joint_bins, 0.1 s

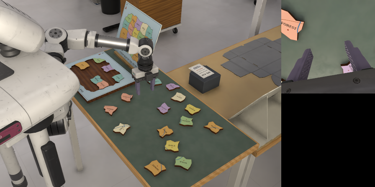R joints -52 109 94 105 72 81 -118, 728 -9 62, 0 0 -100, 92 -38 0, 61. Torso joints 575. Base. Camera -172 -760 973, 59 51 -62, 65 -76 -1

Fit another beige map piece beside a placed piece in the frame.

140 127 130 126 128 127 123 142 128 128 128 128
